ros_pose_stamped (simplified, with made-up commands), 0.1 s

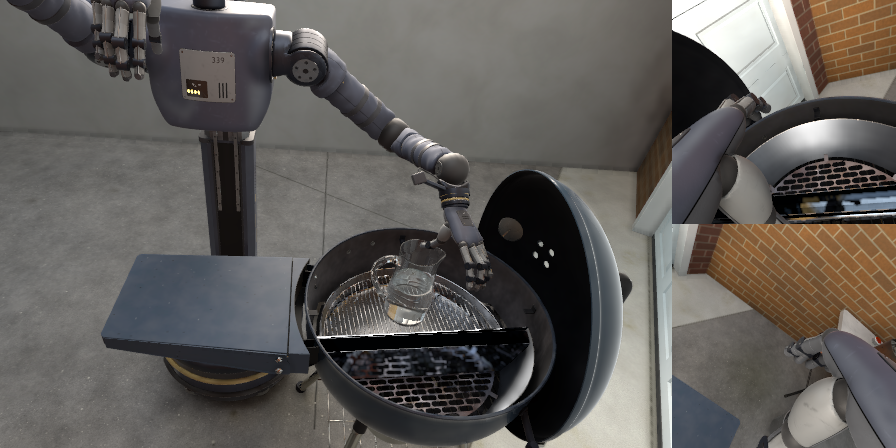R 470 -17 1319, 0 0 -100, 100 0 0, 96, tips 15 -12 123, 21 106 124, 4 106 125, -13 107 122, -28 104 102. L 469 544 914, 24 -21 -95, -91 -39 -14, 96, tips 15 36 106, 21 -130 107, 4 -131 108, -12 -131 104, -31 -125 83. Camera 1177 219 1554, -80 9 -60, 4 99 9
right_pose: {position: {x: 0.4698, y: -0.0173, z: 1.3187}, orientation: {x: -0.707, y: -0.707, z: 0.001, w: 0.001}}
right_gripper: {position: 0.0960}
right_thumb: {thumb_x: 0.0149, thumb_y: -0.0120, thumb_z: 0.1231}
right_index: {index_x: 0.0211, index_y: 0.1056, index_z: 0.1242}
right_middle: {middle_x: 0.0039, middle_y: 0.1063, middle_z: 0.1253}
right_ring: {ring_x: -0.0126, ring_y: 0.1067, ring_z: 0.1216}
right_little: {little_x: -0.0282, little_y: 0.1043, little_z: 0.1022}
left_pose: {position: {x: 0.4686, y: 0.5441, z: 0.9138}, orientation: {x: 0.818, y: -0.552, z: 0.160, w: 0.020}}
left_gripper: {position: 0.0960}
left_thumb: {thumb_x: 0.0150, thumb_y: 0.0359, thumb_z: 0.1061}
left_index: {index_x: 0.0212, index_y: -0.1298, index_z: 0.1070}
left_middle: {middle_x: 0.0035, middle_y: -0.1307, middle_z: 0.1078}
left_ring: {ring_x: -0.0125, ring_y: -0.1309, ring_z: 0.1042}
left_little: {little_x: -0.0307, little_y: -0.1253, little_z: 0.0831}

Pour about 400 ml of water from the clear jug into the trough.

right_pose: {position: {x: 0.4698, y: -0.0173, z: 1.3188}, orientation: {x: -0.707, y: -0.707, z: 0.000, w: 0.000}}
left_pose: {position: {x: 0.4375, y: 0.5446, z: 0.9258}, orientation: {x: 0.841, y: -0.488, z: 0.232, w: 0.030}}
left_thumb: {thumb_x: 0.0150, thumb_y: 0.0361, thumb_z: 0.1059}
left_index: {index_x: 0.0211, index_y: -0.1301, index_z: 0.1069}
left_middle: {middle_x: 0.0036, middle_y: -0.1307, middle_z: 0.1077}
left_ring: {ring_x: -0.0126, ring_y: -0.1311, ring_z: 0.1040}
left_little: {little_x: -0.0303, little_y: -0.1248, little_z: 0.0835}
